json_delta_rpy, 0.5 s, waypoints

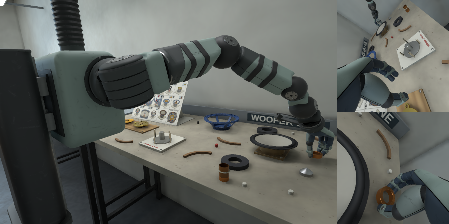R 596 -502 28, 1 0 -100, 87 -49 1, 31, tips 13 17 104, 20 61 105, 5 60 105, -9 34 52. L 412 257 171, 1 0 -100, -34 94 0, 35, tips 12 -16 105, 20 -63 106, 6 -63 106, -9 -34 55. Base. Camera -169 -565 351, 70 68 -23, 68 -73 -7

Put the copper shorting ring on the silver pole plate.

{"right": {"position": {"x": -19.9, "y": 60.6, "z": 75.5}, "rotation": {"roll": -0.2, "pitch": 0.1, "yaw": 8.5}, "grip": 0.20, "thumb": {"thumb_x": 0.8, "thumb_y": 11.6, "thumb_z": -2.0}, "index": {"index_x": -0.6, "index_y": -6.9, "index_z": -1.1}, "middle": {"middle_x": 0.0, "middle_y": -5.2, "middle_z": -1.5}, "ring": {"ring_x": 0.0, "ring_y": 1.0, "ring_z": -3.4}}, "left": {"position": {"x": -0.1, "y": 0.2, "z": 0.1}, "thumb": {"thumb_x": 0.1, "thumb_y": -0.1, "thumb_z": 0.0}, "index": {"index_x": -0.1, "index_y": -0.3, "index_z": 0.0}, "middle": {"middle_x": 0.0, "middle_y": -0.5, "middle_z": 0.0}, "ring": {"ring_x": 0.0, "ring_y": 0.0, "ring_z": 0.1}}}
